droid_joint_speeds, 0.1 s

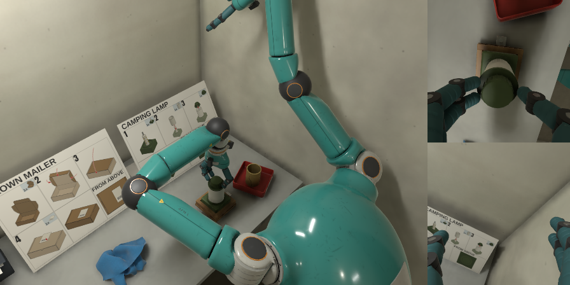R joints 157 16 43 38 -32 -106 55, 635 -134 1421, 79 15 -60, 41 -85 33, 126, tips 0 -75 146, 12 74 147, -12 74 147. L joints 123 54 -68 114 -74 95 -81, 417 56 946, 0 0 -100, -99 -17 0, 47, tips 0 33 145, 12 -31 146, -12 -32 146. Torso joints 368. Camera -176 568 1864, 56 -47 -69, -64 -77 0

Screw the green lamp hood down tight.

[0.06, 0.04, 0.00, -0.10, 0.00, 0.03, 0.03, 0.00, 0.000, 0.000, 0.000, 0.000, 0.000, 0.000, 0.000, 0.000, 0.000, 0.25, 0.06, -0.27, -0.01, 0.12, -0.18, 2.21, 0.62, 0.000, 0.000, 0.000, 0.000, 0.000, 0.000, 0.000, 0.000, 0.000, -0.010]
